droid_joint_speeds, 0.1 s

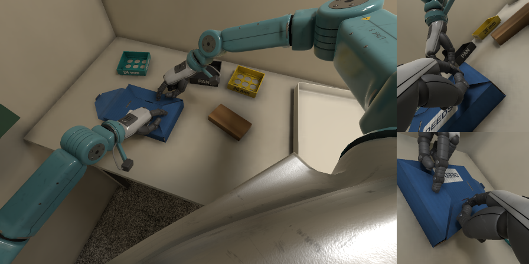R joints 83 45 -102 81 115 -31 -47, 545 -182 38, 3 7 -100, 45 89 8, 0, tips 32 78 95, 28 110 121, 5 40 64. L joints 42 20 -62 96 41 -40 0, 470 -57 30, 16 -28 -95, -48 82 -33, 0, tips 33 -78 95, 28 -110 121, 5 -40 64. Torso joints 307. Base. Head -29 60. Camera 126 -32 546, 44 -25 -87, -49 -87 0

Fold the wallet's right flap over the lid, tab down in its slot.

[0.00, 0.00, 0.00, 0.00, 0.00, 0.00, 0.00, 1.00, 0.000, 0.000, 0.000, 0.000, 0.000, 0.000, 0.000, 0.000, 0.000, -0.01, -0.01, 0.00, 0.00, -0.02, 0.00, 0.01, 1.00, 0.000, 0.000, 0.000, 0.000, 0.000, 0.000, 0.000, 0.000, 0.000, 0.000, 0.000, 0.000, 0.00, 0.00, 0.00]
